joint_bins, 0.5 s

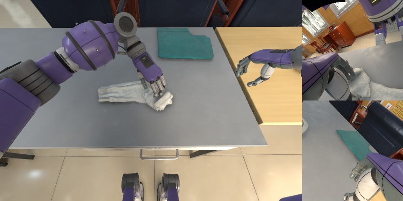R joints 17 111 -7 117 -86 23 -174, 468 -342 852, 0 -1 -100, 91 41 -1, 37, tips 15 21 124, 21 72 125, 4 73 125, -12 72 121. L joints 95 23 -67 80 109 -91 -83, 447 1 804, -12 -11 -99, 71 68 -16, 45, tips 15 -17 124, 21 -76 125, 4 -77 125, -13 -77 122. Torso joints 328. Base. Head 0 60. Camera 180 0 1191, 50 0 -87, 0 -100 0

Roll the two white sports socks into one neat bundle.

128 128 128 128 128 128 128 98 128 128 128 128 128 128 128 128 128 128 128 128 137 130 121 139 109 129 138 118 128 128 128 128 128 128 128 128 128 128 128 128 128 128 128 128 128 128
